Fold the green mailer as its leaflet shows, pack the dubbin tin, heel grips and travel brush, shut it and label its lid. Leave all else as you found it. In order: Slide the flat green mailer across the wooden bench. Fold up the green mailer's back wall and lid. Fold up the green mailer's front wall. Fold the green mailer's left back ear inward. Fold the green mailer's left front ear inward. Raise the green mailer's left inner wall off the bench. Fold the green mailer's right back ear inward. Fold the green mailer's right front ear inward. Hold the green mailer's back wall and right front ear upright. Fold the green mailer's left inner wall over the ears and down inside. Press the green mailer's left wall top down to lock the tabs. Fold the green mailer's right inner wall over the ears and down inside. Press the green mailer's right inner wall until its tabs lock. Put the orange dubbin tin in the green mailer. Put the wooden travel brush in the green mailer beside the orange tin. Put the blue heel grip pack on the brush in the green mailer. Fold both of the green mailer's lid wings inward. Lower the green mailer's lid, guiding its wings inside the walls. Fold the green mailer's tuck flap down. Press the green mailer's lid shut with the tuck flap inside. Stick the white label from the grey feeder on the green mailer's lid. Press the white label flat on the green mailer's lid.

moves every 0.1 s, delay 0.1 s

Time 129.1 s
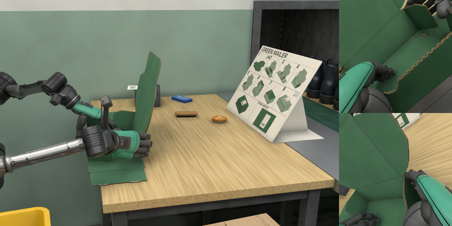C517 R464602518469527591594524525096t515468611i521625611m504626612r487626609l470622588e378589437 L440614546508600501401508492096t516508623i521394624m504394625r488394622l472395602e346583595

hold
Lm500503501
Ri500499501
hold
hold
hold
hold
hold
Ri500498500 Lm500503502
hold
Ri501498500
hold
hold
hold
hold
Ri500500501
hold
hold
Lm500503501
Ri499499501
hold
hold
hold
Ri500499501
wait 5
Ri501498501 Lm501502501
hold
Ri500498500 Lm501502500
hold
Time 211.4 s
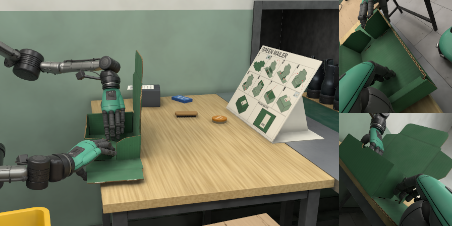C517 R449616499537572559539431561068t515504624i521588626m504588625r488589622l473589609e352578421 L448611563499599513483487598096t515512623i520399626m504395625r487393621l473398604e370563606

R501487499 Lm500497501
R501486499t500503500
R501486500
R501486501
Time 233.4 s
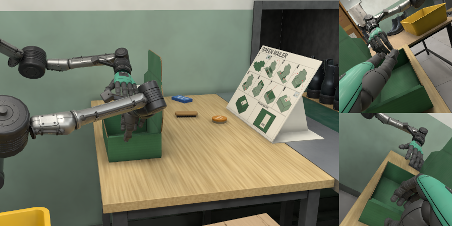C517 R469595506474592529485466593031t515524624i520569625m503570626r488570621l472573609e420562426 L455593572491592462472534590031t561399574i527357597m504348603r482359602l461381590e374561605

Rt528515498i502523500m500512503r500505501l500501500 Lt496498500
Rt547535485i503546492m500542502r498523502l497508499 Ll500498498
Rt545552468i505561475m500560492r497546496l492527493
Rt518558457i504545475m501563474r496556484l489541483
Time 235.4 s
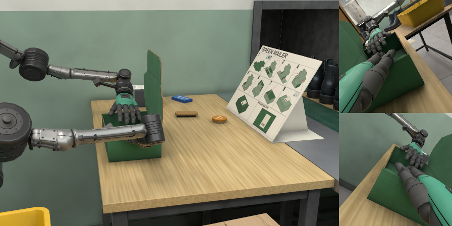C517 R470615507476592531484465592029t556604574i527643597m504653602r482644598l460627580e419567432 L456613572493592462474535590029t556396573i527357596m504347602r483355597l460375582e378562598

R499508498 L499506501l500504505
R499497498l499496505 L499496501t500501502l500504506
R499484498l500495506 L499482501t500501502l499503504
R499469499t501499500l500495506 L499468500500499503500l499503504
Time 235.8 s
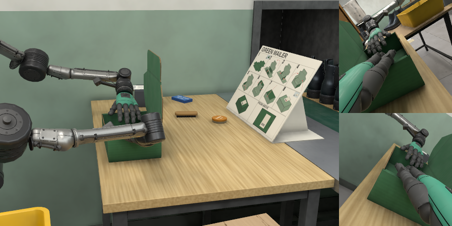C517 R470613507475592530484466593029t555604575i527643597m504653602r482644598l459624584e418567431 L456612572492592463473534590029t556396574i527357596m504347602r483355597l460377585e377562599

R499457500t501500500l501498502 L499458500t501500500l500501501
R499456499t500500499l501501499e506486489 L498457500t499500500l501499499
R499467500l500502498 L499467500e499491510
R500484500t499500500l500502498 L500484500t497499500l500497497
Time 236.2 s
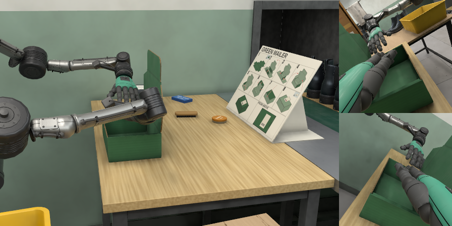C517 R470597506474592529485467593029t556604574i527643597m504653602r482644598l460621587e420563427 L456595572491592463472534590030t557397575i527357596m504347602r483355597l460379588e375561603

Lt499499500
hold
R500500500 Lt502501500l500499498
Lt501500500l500500499e501503496
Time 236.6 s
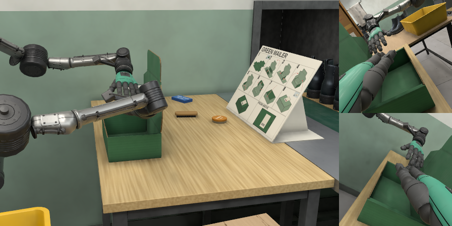C517 R470595507474592529485466593029t555604574i527643597m504653602r482644598l460623585e421562426 L456593572491592462472534590029t555396575i527357596m504347602r483355597l460377585e375559605

Ll500501500e502507491
Lt499500500l500500501e503510487
L500499499e504511485
Le504510484
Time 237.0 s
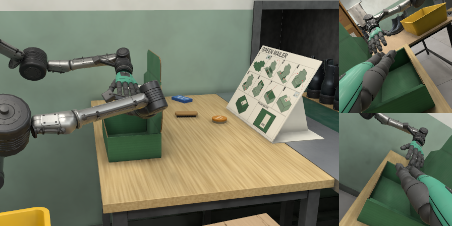C517 R470595507474592529485466593029t555604574i527643597m504653602r482644598l460623585e421561426 L456593572491592462472534590030t555396575i527357596m504347602r483355597l460376585e376561602

hold
L500500500e502503494
hold
hold
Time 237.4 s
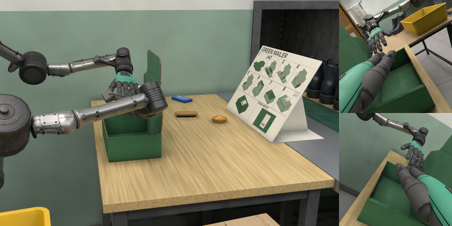C517 R470595507474592529485466593029t555604574i527643597m504653602r482644598l460623585e421561426 L456593572491592462472534590030t555396575i527357596m504347602r483355597l460377585e377564597

hold
Li500500501l500499498
Lt511507504i499504506m500502503r500500501
Lt523532520i498514514m500513511r501505506l500499499
Lt513562538i496529523m500530520r502515514l503504505
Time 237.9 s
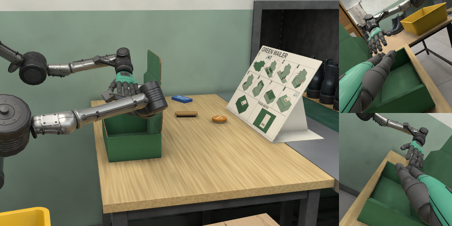C517 R470595507474592529485466593029t555604574i527643597m504653602r482644598l460623585e421562426 L456593572491592462472534590032t562401577i526359600m504348604r483355598l461378586e377564597

Lt478584544i496529519m500536518r503523517l507511511
Lt441584528i497518511m500531510r504528516l509514513
Lt448553510i498511505r503521510l507510508
Lt470527498r501513505l504505504
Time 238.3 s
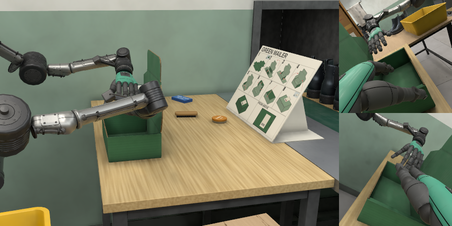C517 R470595507474592529485466593029t555604574i527643597m504653602r482644598l460623585e421562426 L456593572491592462472534590083t547486625i522389622m504386625r486380616l467388596e377564597

Lt489509497l502505503
Rt501500500 Lr500502501
Rt511492504i499496505m500498502
Rt523468520i497485515m500487511r501495506l501499501 Ll501502501
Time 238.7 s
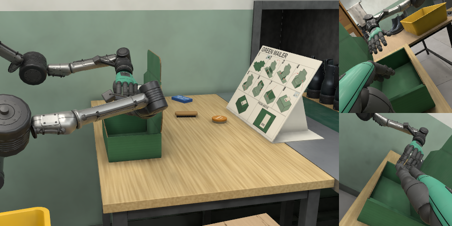C517 R470595507474592529485466593029t555604574i527643597m504653602r482644598l460623585e421562426 L456593572491592462472534590096t516511623i521394624m504393625r487393621l471396602e377564597

Rt513438538i496476520m500474518r503487512l503496505
Rt478416545i496470520m500466517r504473519l507490511
Rt441417529m499471512r504471517l509487512
Rt447446510i498487506m499481505r502480510l508487511
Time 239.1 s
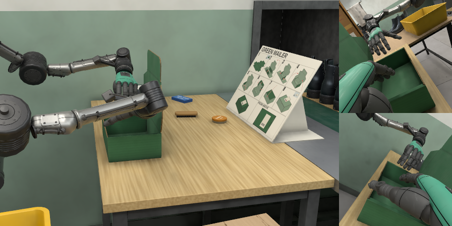C517 R470595507474592529485466593064t570543613i523619618m505626620r485629611l464618591e421562426 L456593572491592462472534590096t515512623i521394624m504393625r487393622l472397603e377564597

Rt470473498i499495502r501489504
Rt489491497m500496500l502495503
hold
hold
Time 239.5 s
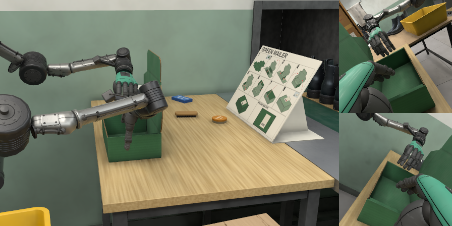C517 R470595507474592529485466593096t517489623i521606624m504607625r487608621l472602603e421562426 L456593572491592462472534590096t515512623i521394624m504393625r487393622l472398603e377564597

R497490481499501498500t499499500 L497498518503489502500
R495481462498503495500 L494497536505477504500
R493476453498509493500 L495495545506471504500
R492477455498514493500 L498494544506472504500
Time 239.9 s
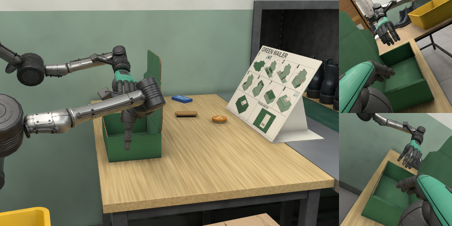C517 R470591499477593528485468594096t515487623i521606624m504607625r487607621l473601604e418559419 L455593579494593465457529585096t515512623i521394624m504393625r487393622l472398603e371567601

R493482464498514494500 L503495537505478503500
R495487473498511496500e478467467 L505496529504483502500
R497489477498510497500e482462472 L506497525503486502500
R497488477498509497500e481467477 L506497525503486502500
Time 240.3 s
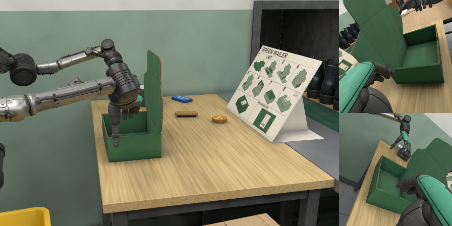C517 R467583483492596528500472596096t515488623i521606624m504607625r487607621l473601604e406546401 L456591595500596470429521568096t515512623i521394624m504393625r487393622l472398603e363568606

R496487477499508497500e477488485 L507495527504484502500
R495486474499508497500e472511492 L509494528504483502500
R496487471498508497500 L510494530504483502500
R498491479498505498500 L513494534505479503500
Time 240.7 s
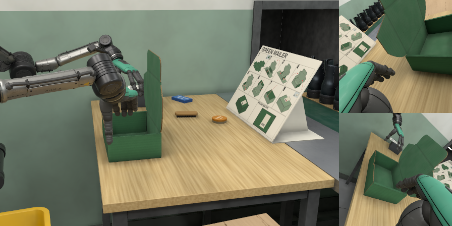C517 R466577472501596527512473596096t515488623i521606624m504607625r487607621l473601604e393543393 L459589609503597476414515548096t515512623i521394624m504393625r487393622l472398603e362565610

R499496491 L516493540506475504500
L517493541507472504500
L517493540507471504500
L516493537507472504500
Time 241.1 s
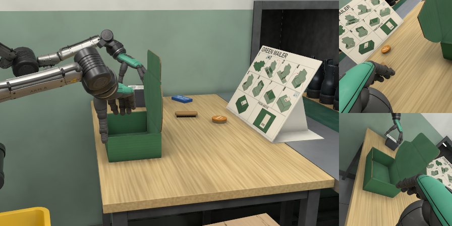C517 R466575468503597525515474596096t515488623i521606624m504607625r487607621l473601604e391544393 L465586623505599484402508519096t515512623i521394624m504393625r487393622l472398603e364562612

L514494534507472504500
L512495531508472505500
L510496528508473505500
L506497518506481503500
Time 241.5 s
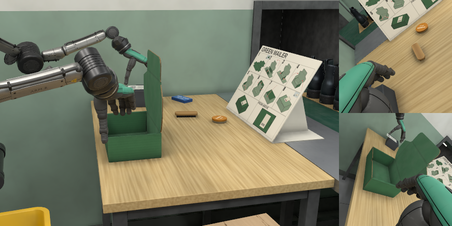C517 R466575468503597525515475596096t515488623i521606624m504607625r487607621l473601604e391544393 L471584639502600495402501479096t515512623i521394624m504393625r487393622l472398603e369557612

L502499507
hold
hold
hold
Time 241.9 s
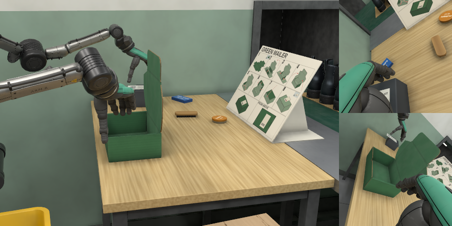C517 R466575468503597525515475596096t515488623i521606624m504607625r487607621l473601604e391544393 L472583644500600500407500463096t515512623i521394624m504393625r487393622l472398603e371555612

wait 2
B503502494
B509506483
B518510469
B526514457
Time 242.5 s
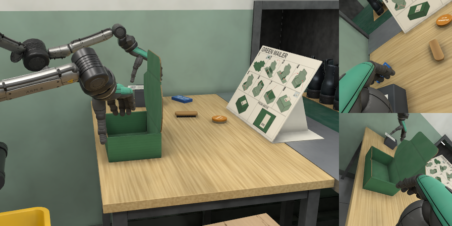C517 R465575466504597525518474595096t515488623i521606624m504607625r487607621l473601604e390544393 L478583641500600500406500466096t515512623i521394624m504393625r487393622l472398603e374555612

B532517446
B535519439
B537520435
B538520435
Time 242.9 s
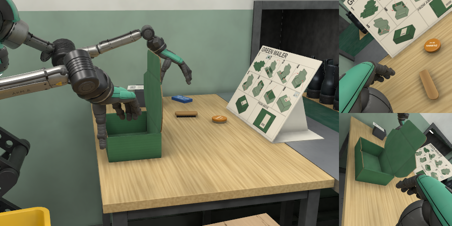C517 R468575458508597524533475591096t515488623i521606624m504607625r487607621l473601604e382544398 L509584629500600500402500481096t515512623i521394624m504393625r487393622l472398603e400555617

B536519437
B533517443
B527515452
B521511464
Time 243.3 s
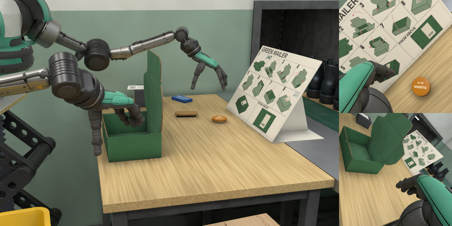C517 R470575448512597522549475584096t515488623i521606624m504607625r487607621l473601604e373544404 L540584609499600500400499499096t515512623i521394624m504393625r487393622l472398603e431555616

B513507477
hold
hold
hold
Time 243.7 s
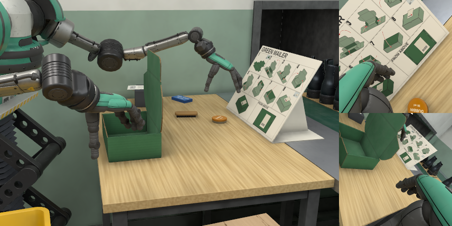C517 R470576445513597522553475581096t515488623i521606624m504607625r487607621l473601604e370544407 L549584601499600500400499505096t515512623i521394624m504393625r487393622l472398603e444555614

hold
hold
hold
hold
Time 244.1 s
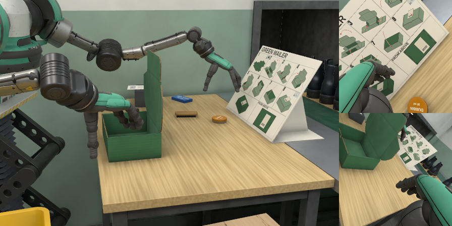C517 R469575445513597522553475581096t515488623i521606624m504607625r487607621l473601604e370544407 L548584601500600500400500505096t515512623i521394624m504393625r487393622l472398603e443555614

hold
hold
hold
hold
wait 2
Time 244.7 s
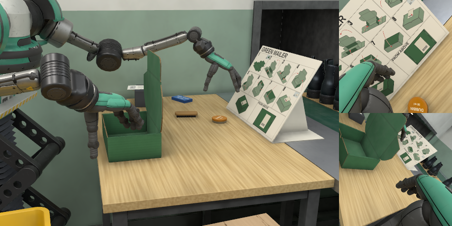C517 R469575445513597522553475581096t515488623i521606624m504607625r487607621l473601604e370544407 L548584601500600500400500505096t515512623i521394624m504393625r487393622l472398603e443555614

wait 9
L501524504500499500500t500489501i500505501m500506500r500505500l500506504
L502544508i500510501m500511500r500511500
L501536507t500490502i500503501m500502500r500507500l500502502
L500512503t500478501i500509502m500506500r500506500l500502501
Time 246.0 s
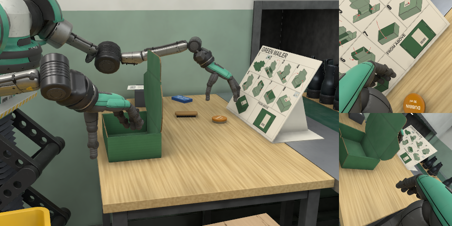C517 R469575445513597522553475581096t515488623i521606624m504607625r487607621l473601604e370544407 L548595603499600500400499504085t515502624i521402625m504401625r487401622l472403606e442557614

Lt499500500i500504500
Lt500491500i500506500m500504500r500502500
Lt500510499i500498499m500501500
Lt500508499
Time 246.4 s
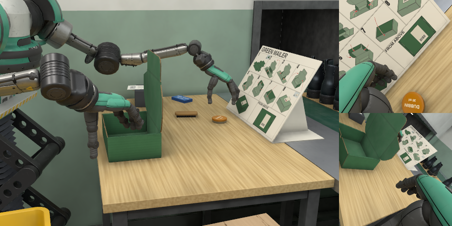C517 R469575445513597522553475581096t515488623i521606624m504607625r487607621l473601604e370544407 L548596604500600500400500504071t515492625i521407626m504405625r488405622l472405607e441558614

L500508499t500504499i500501499m499505500r500505500l500503501
L499520496
L499530495i500503500m500504500l500502501
L499532498t500496500m500501500
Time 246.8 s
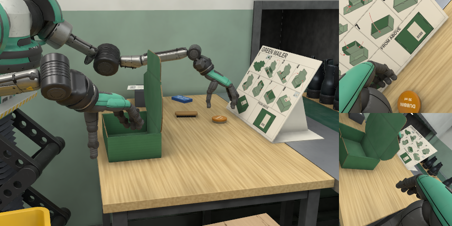C517 R469575445513597522553475581096t515488623i521606624m504607625r487607621l473601604e370544407 L548601603500600500400500504073t515497624i521408625m504409625r488409622l473410609e441559613

L499529500t500499500i500502500m500501500
L500523500
L500513500t500501500
L500505500
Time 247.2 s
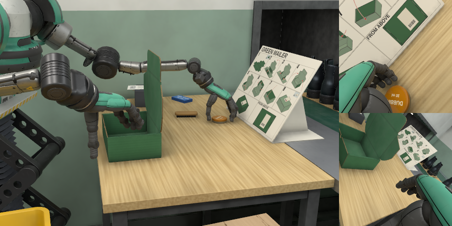C517 R469575445513597522553475581096t515488623i521606624m504607625r487607621l473601604e370544407 L548613602499600500400499504070t515495624i520410625m504410625r488409622l472408608e440562610

hold
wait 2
Lt500494500i501505500m500505500r500505500l500505501
hold
Lt500495500i500505500m500505500r500505500l500505500
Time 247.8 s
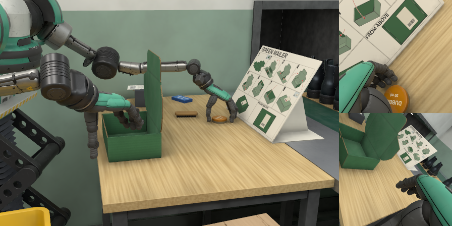C517 R469575445513597522553475581096t515488623i521606624m504607625r487607621l473601604e370544407 L548613602500600500400500504068t515494624i521412625m504411625r488411622l472410609e440562610

Lt500495500i500505500m500505500r500505500l500504500
Lt500495500i500505500m500505500r500505500l500504500
Li500505500m500505500r500505500l500505500
Lt500501500i500505500m500505500r500505500l500505500
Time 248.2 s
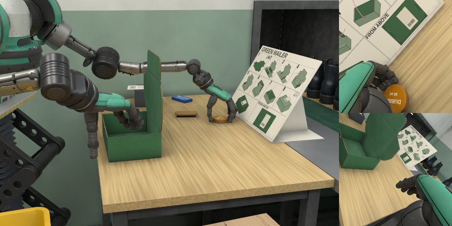C517 R469575445513597522553475581096t515488623i521606624m504607625r487607621l473601604e370544407 L548613602500600500400500504056t515488624i521416625m504417625r488418622l472417609e440562610

Li500505500m500499500r500505500l500505500
Li500505500r500505500l500505500
Li500505500r500505500l500505500
Li500505500r500505500l500505500
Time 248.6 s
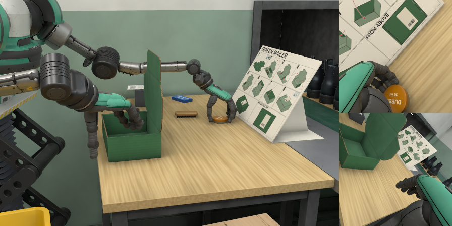C517 R469575445513597522553475581096t515488623i521606624m504607625r487607621l473601604e370544407 L548613602500600500400500504055t515489624i521420625m504418625r488424622l472424609e440562610

Li500505500r500500499l500505500
Li500505500r500499500l500505500
Li500505500l500505500
Li500506500l500505500
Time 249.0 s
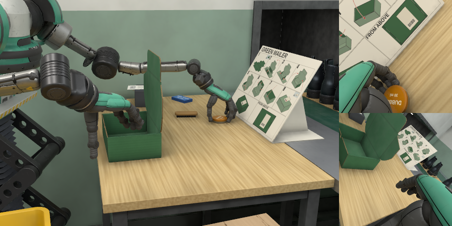C517 R469575445513597522553475581096t515488623i521606624m504607625r487607621l473601604e370544407 L548613602500600500400500504054t515490624i521423626m504417625r487425621l472430609e440562610

Lt500494500i500502500m500501500r500501500l500492500
Lt500487499i500505499m500503500r500502499
Lt501481498i499508498m500504500r500503499
Lt501482498i499510498m500504500
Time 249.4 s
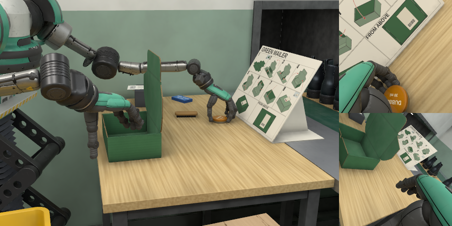C517 R469575445513597522553475581096t515488623i521606624m504607625r487607621l473601604e370544407 L548613602500600500400500504051t515487624i521424626m504418625r487425622l472426609e440562610

Lt501482497i499513498m500505499l500502500
hold
Lt500482497
Li500512498
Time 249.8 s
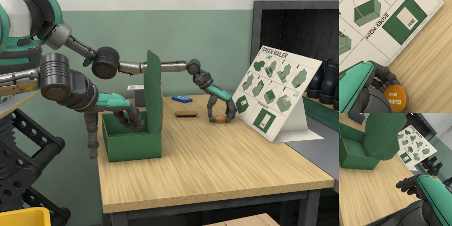C517 R469575445513597522553475581096t515488623i521606624m504607625r487607621l473601604e370544407 L548613602500600500400500504049t516486624i521425625m503420625r487425621l472426609e440562610

hold
L499493500
L499479500
L501467501
L501463500
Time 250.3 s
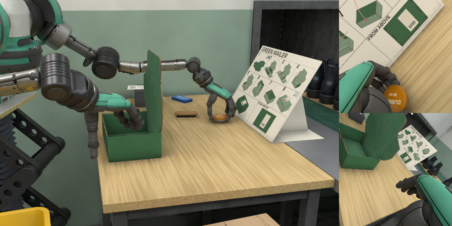C517 R469575445513597522553475581096t515488623i521606624m504607625r487607621l473601604e370544407 L548610602500600500400500504048t516486624i522425625m503420625r487425621l472426609e440562611

L500471499
L499486500
hold
hold
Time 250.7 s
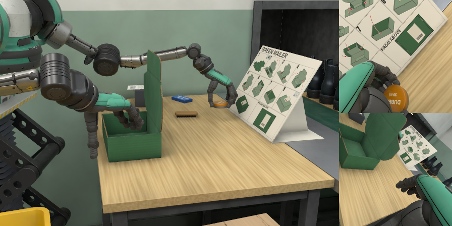C517 R469575445513597522553475581096t515488623i521606624m504607625r487607621l473601604e370544407 L548598602500600500400500504048t516486624i522426625m503420625r487425621l472426609e441559613

hold
L500499500 B498503503
B491510512
B482519525
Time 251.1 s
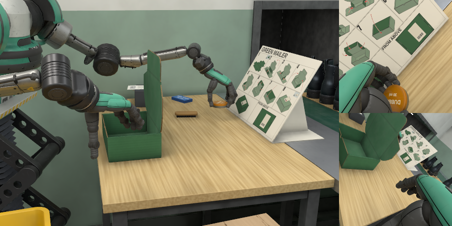C517 R469576445513597522553474581096t515488623i521606624m504607625r487607621l473601604e370544408 L547598604500600500400500503048t516486624i522426625m503420625r487425621l472426609e441559613

B475526534
Lt499482497r501503500 B472530538
B474528535
B480521528
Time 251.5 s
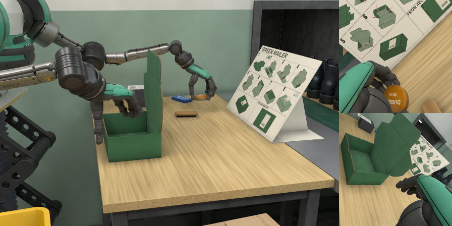C517 R467575468511597523544475586096t515488623i521606624m504607625r487607621l473601604e372544419 L529598634500600500400500493048t515486624i522426625m503420625r487425622l472426609e424559630

B490511515
hold
hold
hold
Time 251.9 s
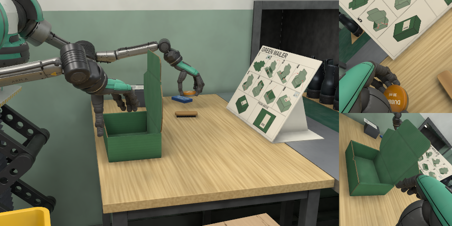C517 R466575476510597523541475588096t515488623i521606624m504607625r487607621l473601604e373544425 L521598644500600500401500490048t515486624i522426625m503420625r487425622l472426609e414559639

hold
hold
hold
hold
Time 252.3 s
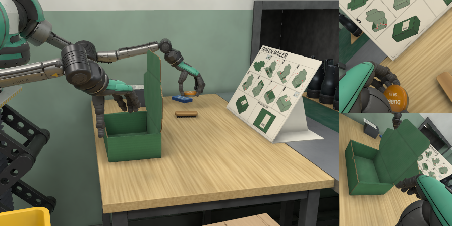C517 R466575476510597523541475588096t515488623i521606624m504607625r487607621l473601604e373544425 L521598644500600500401500489048t515486624i522426625m503420625r487425622l472426609e414559638

hold
hold
hold
L482497485500501500500
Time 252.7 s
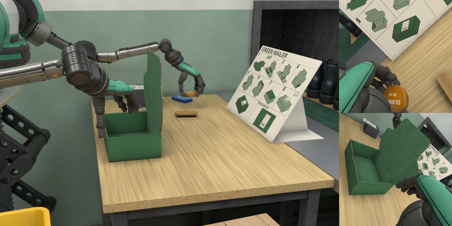C517 R466575476510597523541475588096t515488623i521606624m504607625r487607621l473601604e373544425 L522598644500600500401500490048t515486624i522426625m503420625r487425622l472426609e414559638

L464494468500502500500
L454493461500503500500
L454492462500503500500
L454493462499503501500
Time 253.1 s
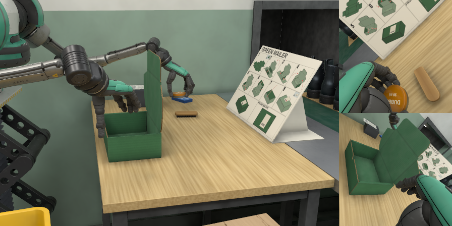C517 R466575476510597524541474588096t515488623i521606624m504607625r487607621l473601604e373544425 L505596629501600501400501493048t515486624i522426625m503420625r487425622l472426609e400569643

L454494463499503501500
L454494464
L454493463500502501500
L453493464500503501500
